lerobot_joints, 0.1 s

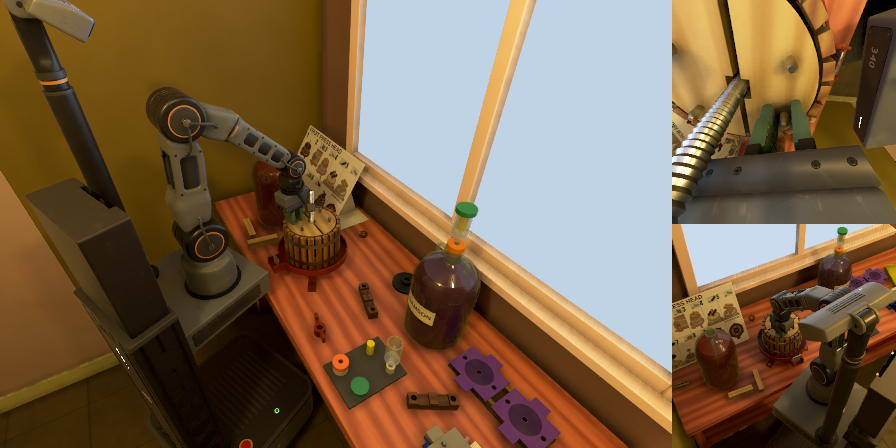R joints 13 -3 137 0 47 83, 341 -65 203, 0 0 -100, -99 11 0, 20. Torso joints 477. Base. Camera -303 -705 874, 64 47 -61, 60 -80 2
{"j1.pos": 12.9, "j2.pos": -3.4, "j3.pos": 136.7, "j4.pos": -0.1, "j5.pos": 46.6, "j6.pos": 83.5, "grip.pos": 21, "t1.pos": 476.8, "forward.pos": 0.0, "left.pos": 0.0, "turn_left.pos": 0.0}

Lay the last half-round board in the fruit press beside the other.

{"j1.pos": 12.9, "j2.pos": -3.5, "j3.pos": 136.6, "j4.pos": -0.1, "j5.pos": 46.8, "j6.pos": 83.5, "grip.pos": 23, "t1.pos": 476.8, "forward.pos": 0.1, "left.pos": 0.0, "turn_left.pos": 0.0}
